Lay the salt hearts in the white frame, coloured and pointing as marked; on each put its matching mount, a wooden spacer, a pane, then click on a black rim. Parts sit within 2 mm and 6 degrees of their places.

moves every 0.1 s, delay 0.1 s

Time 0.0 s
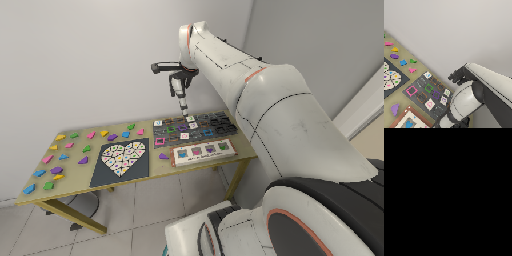C544 R486588384500600500464500593136t521485675i530648677m506649678r482650673l460647646e532533256

hold
B498504500
B494514500
B489528500
R498499498 B483540500
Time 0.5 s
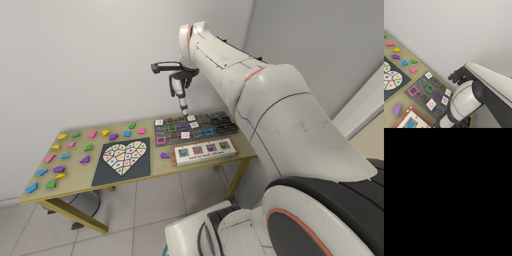C544 R485588382500600500464500593136t521485675i530648677m506649678r482650673l460647646e531533255

B479549500
B478553500
B478553500
B479550500
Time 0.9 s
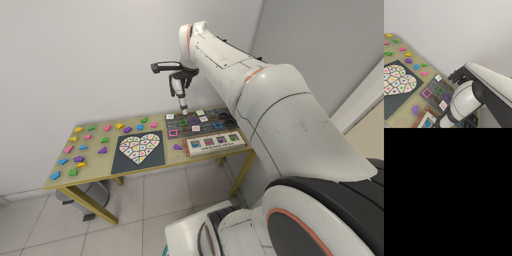C544 R480589381500600500465500594136t521485675i530648677m506649678r482650673l460647646e527534255

B483542500
B488530500
B493518500
hold
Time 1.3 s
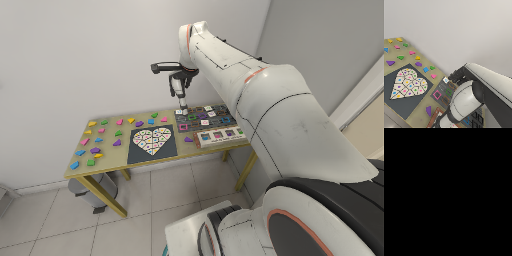C544 R481593384500600501465500594136t521484675i530648677m506649678r482650673l460647646e528539257

hold
hold
hold
hold
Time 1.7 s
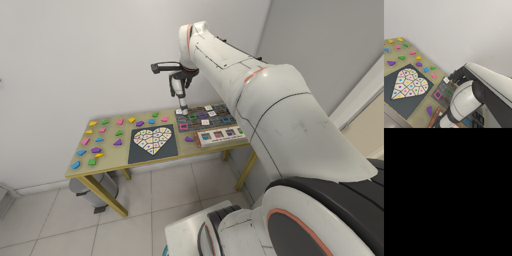C543 R488585386500600500463500593136t521484675i530648677m506649678r482650673l460647646e535530259

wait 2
Rm500499500
Ri498500500m500483501r500491501l500499501
Ri495500500m500439481r500454496l502475509
Ri493500499m502421447r502415462l507432500
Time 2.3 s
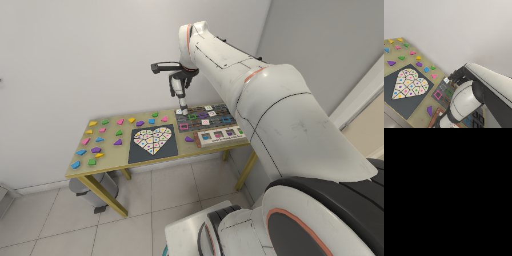C543 R488585386500600500463500593136t521485675i529648677m506644678r482647673l460647646e535530259

Ri494500499m503443438r503428433l510414462
Rm502479458r503464436l506445435
Rm501495484r501493468l501484448
Rm501499491r501499492l500501480
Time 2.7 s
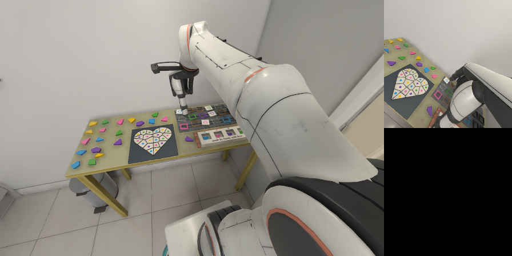C543 R488585386500600500463500593100t521484675i522648676m508563615r485557608l470554610e535530259

Rr500501493l501500492
Rt500501500i500493502l501500495
R500501504500503501500t500507501i500486502m500500499
R499503510500507501500t500512501i500483501
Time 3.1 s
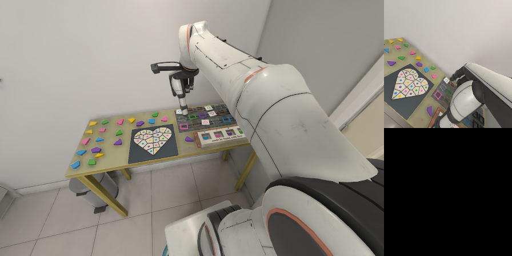C543 R488585386500600500463500593098t522485675i521646677m509562606r486557595l470555586e535530259

R499506517499513502500t500515501i500487500
R498509523499517503500t500513500i500488500
R497512529500521503500t500512500i500487500
R497514534501525504500t500512500i500487500
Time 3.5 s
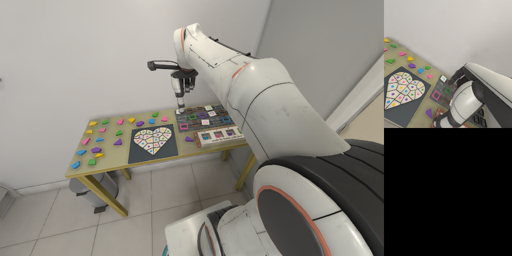C543 R487587393497600499480500598071t522502677i522626678m509562606r486557594l470555585e534529265

R497515536501527504500t500512500i500488491
R497515536502527504500t500511500i501488484
R496516536502528504500t500509496i502490481
R496517536503528504500t500509489i501497491
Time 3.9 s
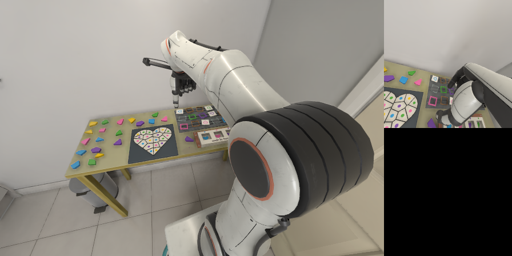C543 R484594408490600501519500598046t522517677i522606668m509562606r486557594l470555585e529529279

R496519536503527503500t501510482i500499495
R497519536503527503500t500506487
R496520536504528503500t500504490
R496521535504528503500t499501501i500497499m500500499
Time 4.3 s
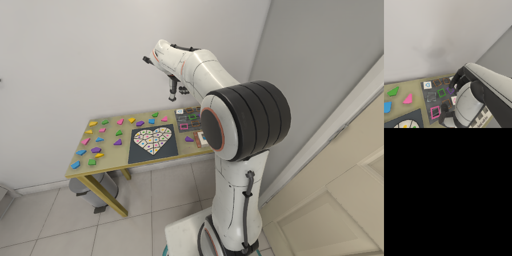C543 R482601425486599509557500582031t523530660i523602657m509562606r486557594l470555585e521532296

R496524534504527502500t500499501i500499500
R496526535505527502500t500501501i500499500
R496528533505526501500t501501496i500501501
R497530533504525501500t501501496i500501500
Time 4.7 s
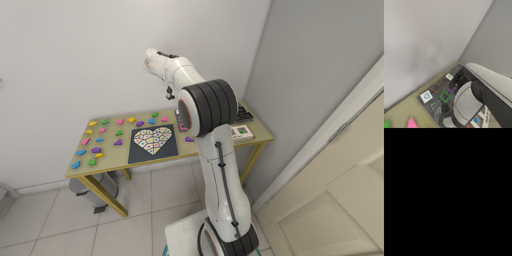C543 R480612440488597520586500552029t522530659i523600656m509562605r486557594l470555585e510541315

R497533530504523501500
R497536526504520501500
R497535519503515500500
R499530512502509500500
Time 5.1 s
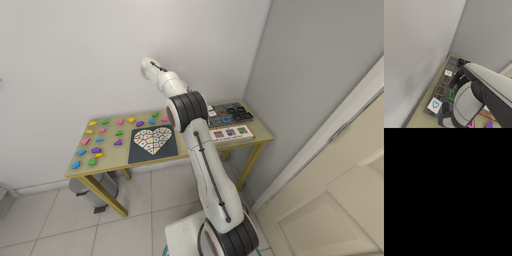C543 R478626454495596528598500519029t523531655i523601656m509562605r486557594l470555585e499560334

R500523506502505500500
R501516502
R500508500
hold
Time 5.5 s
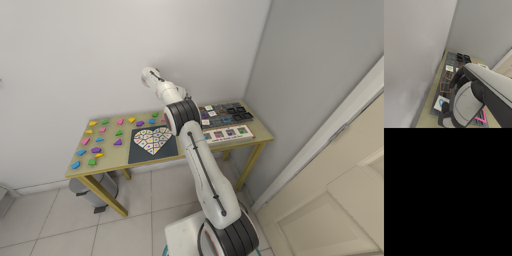C543 R478637458498595530600499509029t523531655i523601656m509562605r486557594l470555585e496569340

hold
R501499499
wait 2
R502499499
hold
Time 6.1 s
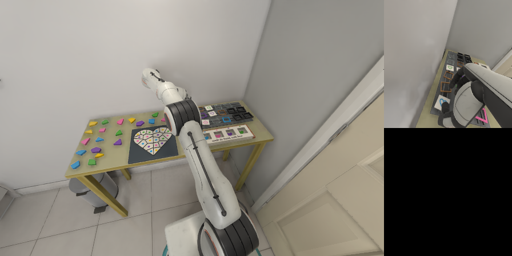C543 R478638458498595531600499509029t523531655i523601656m509562605r486557594l470555585e496569340

hold
hold
R501501499
R501509499e499511501
R501517499e499520501
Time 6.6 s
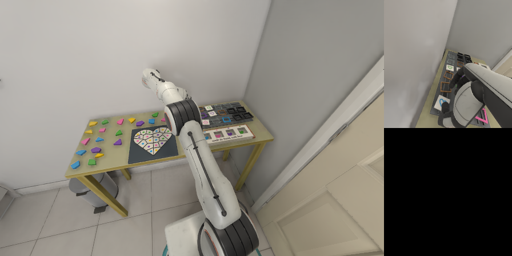C543 R478639458498595531600499509029t523531655i523601656m509562605r486557594l470555585e496569340

R500522499e499524501
R500520499e500522501
R501516499e500520500
R501508499
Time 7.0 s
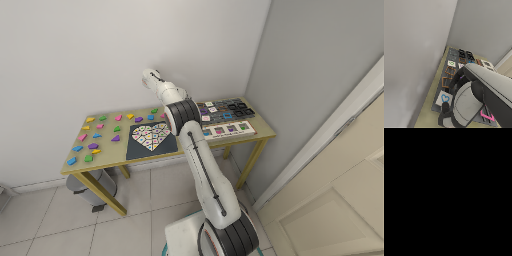C544 R476642455499595530600499507029t523531655i523601656m509562605r486557594l470555585e492571337

hold
hold
hold
hold
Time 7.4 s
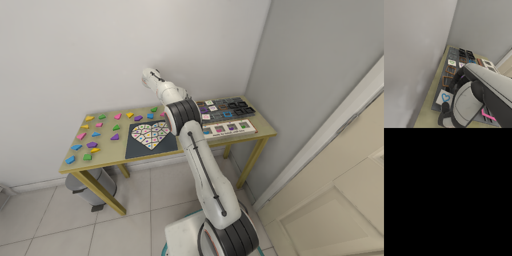C544 R476642451499595531600499508029t523531655i523601656m509562605r486557594l470555585e492573333

R500502501
R499505502500501500500
R499507502
R499507502
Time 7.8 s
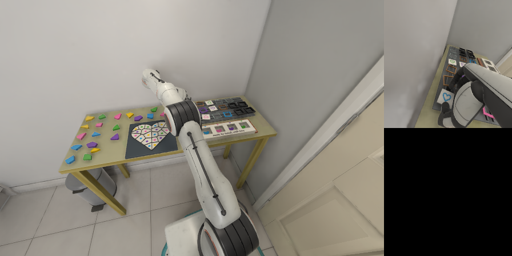C544 R476644452499595530600499507029t523531655i523601656m509562605r486557594l470555585e492574334

R500506501
R500505500
R501503499
hold
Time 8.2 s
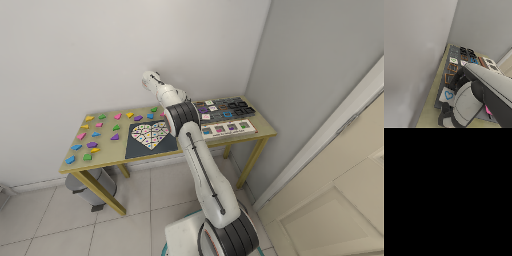C544 R475646453499595530600499507029t523531655i523601656m509562605r486557594l470555585e491576335

hold
hold
Rt501505499i501495500
Rt501510499i500495500
Rt501507500i500495500
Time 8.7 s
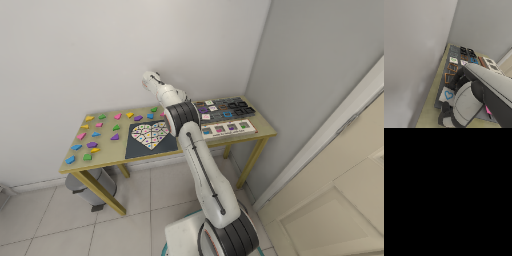C544 R475647453499595530600499507025t524534655i524598656m509562605r486557594l470555585e491576335

Rt500501500i500499500
Rt500501499i501497499m500500497r500500497l501501497
Ri501496498m500500496r500500496l501500496
Rt500502499m500500495r500500496l501500496
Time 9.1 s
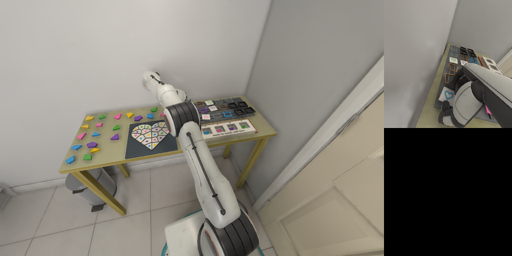C544 R475647453499595530600499507024t524535655i524599657m509562603r486557592l470556583e491576335

Rm500500496r500501496l500501497
hold
hold
R501492499t500503499m500501498r500501498l500500499
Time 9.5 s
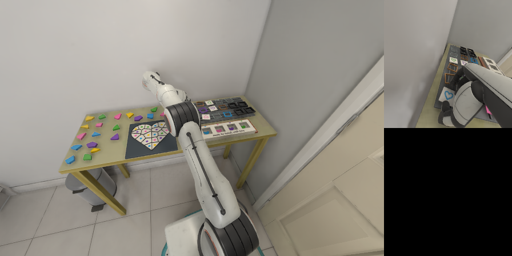C544 R475647453499595530600499507024t524535655i524598656m509562598r486558588l470557579e491576335

R503485497500498500500
R507482490501493500500
R512484483500488500500
R516487478500484501500
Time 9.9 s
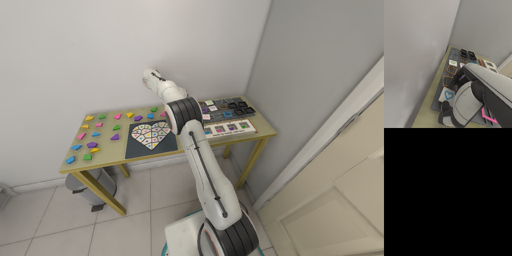C544 R477641450497595531599499514025t524535655i524598656m509563597r486558586l469557578e493570332

R518492476500481501500
R519495474500480500500
R521497470500478500500
R525498466500475500500
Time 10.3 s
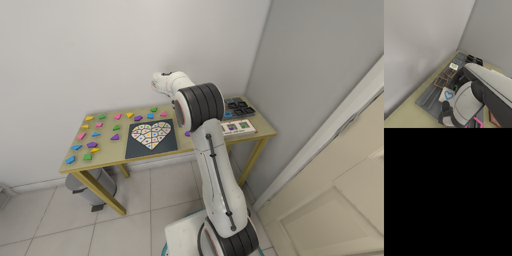C544 R484638440488595529591499542025t524535655i524598656m509563597r486558586l469557578e504551316

R526499464500473500500
R525499464499473500500
R524500466499474500500
R523499468499475501500
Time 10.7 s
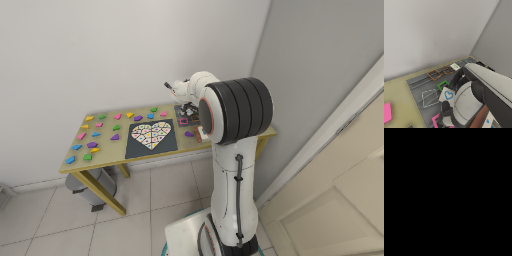C544 R494638425478595521566499575025t524535655i524598656m509563597r486558586l469557578e517538296

R519499474500480501500
R515499481500485500500
R510500485499489500500
R510499486499490500500
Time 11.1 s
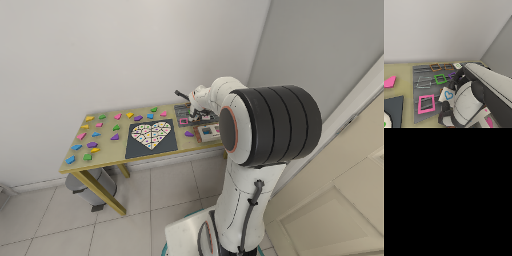C544 R501639414473595514543499590025t524535655i524598656m509563597r486558586l469557578e524534283

R511499486500489500500
R511499487500489500500
R510500487500490500500
R509500487500489500500
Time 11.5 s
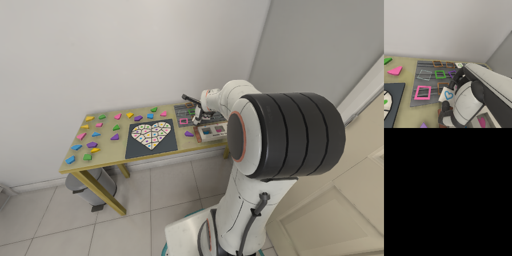C544 R506639409471595510528499596025t524535655i524598656m509563597r486558586l469557578e525533277

R509500486499489500500
R509499487499490501500
R511499485500488501500
R513500482500485500500
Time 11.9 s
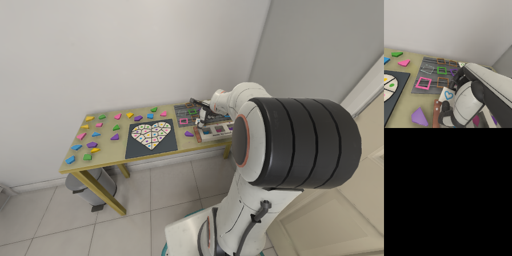C544 R510639403469595505513499599025t524535655i524598656m509563597r486558586l469557578e526533274

R514500480500483500500
R514500480500483500500
R513501480499484500500
R510502484499487500500
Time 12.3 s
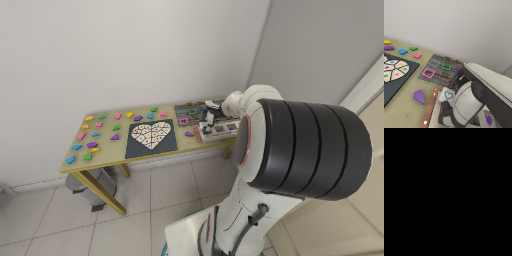C544 R515639394469595499489498599025t524535655i524598656m509563597r486558586l469557578e527533272

R508503489499491500500
R505503494499495500500
hold
hold
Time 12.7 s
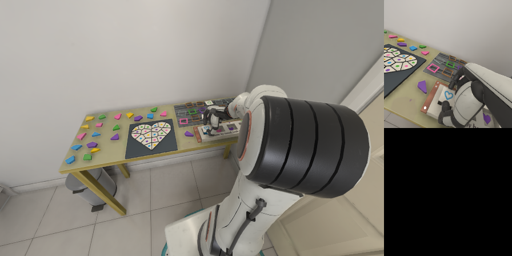C544 R518640390470595495477498597025t524535655i524598656m509563597r486558586l469557578e528533274

hold
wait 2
R499500499
hold
hold
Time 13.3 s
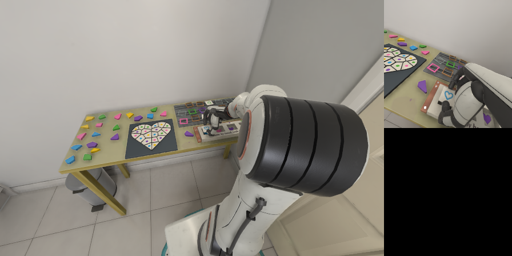C544 R518640390470595494477499597025t524535655i524598656m509563597r486558586l469557578e528533274

R501504500
R502509499
R502509499
R501506499
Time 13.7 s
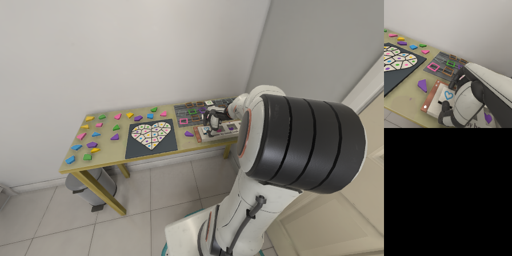C544 R518642390470595494477499597025t524535655i524598656m509563597r486558586l469557578e528533275

R500503499
hold
hold
Ri500498499
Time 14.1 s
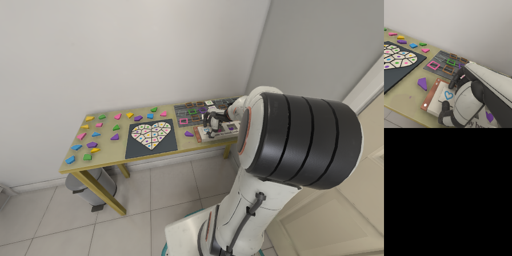C544 R519644390470595494477499597025t524535655i524598656m509563597r486558586l469557578e528533276

Rt500501500i500499500
Rt500499500i500501500
Rt500498500
Rt500497500i500502500
Ri500502500m500499504r500500503l500500502
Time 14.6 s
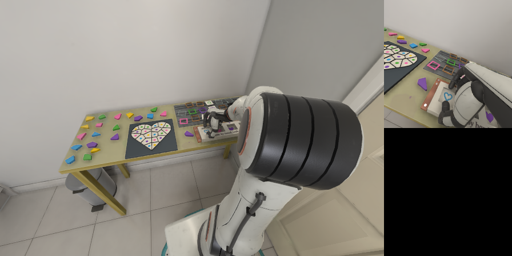C544 R519644390470595494477499597026t524534655i524599656m509563597r486558586l469557578e528533276

Rm500499506r500498504
Rm500500506r500498504l500500502
Rm500500504r500500503l501500502
Rm500500503r500500503l501500502
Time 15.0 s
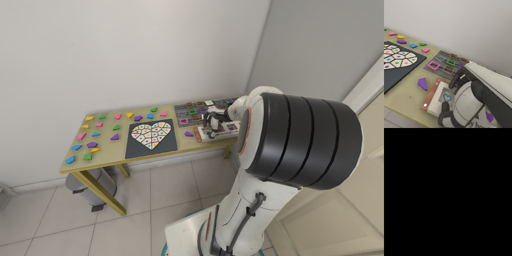C544 R519644390470595494477499597028t524532655i524601656m509562602r486557590l469557580e528533276

Rr500500503l500500502
Rl500499502
hold
R500499500l501499501
R501494502
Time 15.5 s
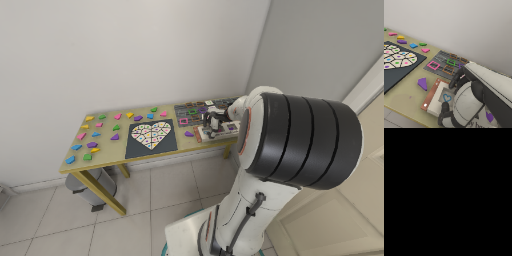C544 R519644390470595494477499597029t524531655i524601656m509562605r486557594l469556584e528533276

R502489507500500499500
R504489518500499498500
R506492529500498497500
R510495540501497496500
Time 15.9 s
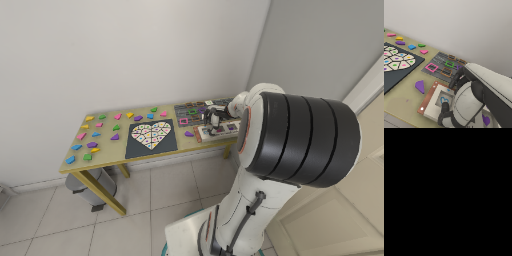C544 R520640393471596494477499597029t524531655i524601656m509562605r486557594l470555584e529533278

R511497546502497495500
R512499549502497494500
R512499549503497494500
R512499549503498495500
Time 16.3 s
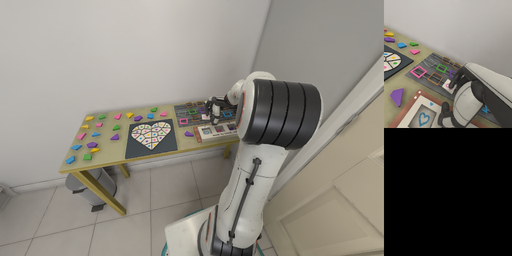C544 R524639412478597493472500596029t524531655i524601656m509562605r486557594l470555584e532537294

R512499549503498495500
R511500546503498494500
R510501542504498495500
R508503535504498496500
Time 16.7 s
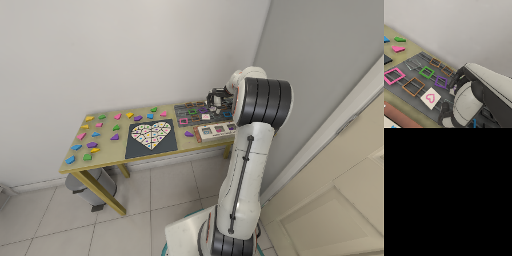C544 R530640433487599494468501595029t524532655i524601656m509562605r486557594l470555584e535545311

R507505527503498497500
R504507516502499498500
R502508506
R500505501
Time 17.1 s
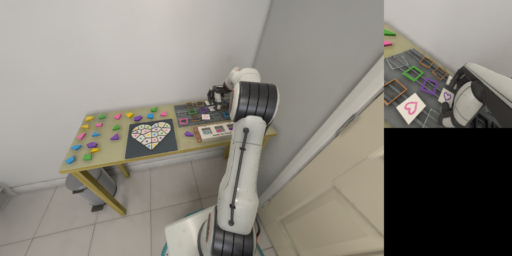C544 R533642445491600496465500594029t524532655i524601656m509562605r486557594l470555584e537551321

hold
hold
hold
hold
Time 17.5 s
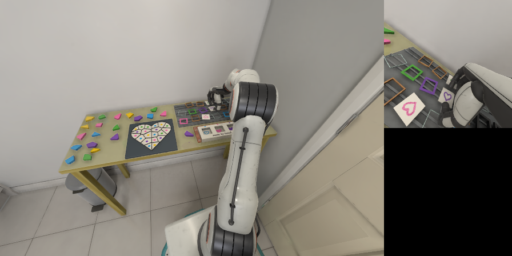C544 R533644446491600497466499594029t524532655i524601656m509562605r486557594l470555584e537552321

hold
R500498499
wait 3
R500502499
R501506500
